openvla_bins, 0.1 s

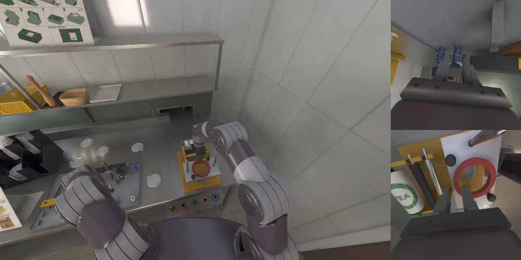R 23 163 804, 0 72 69, 24 67 -70, 30. L -476 277 912, 21 -1 98, -96 -21 20, 32. Base. Camera 882, 0 -72 -69

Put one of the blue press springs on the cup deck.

128 128 128 128 128 128 81 128 127 132 128 128 128 87 128 128 128
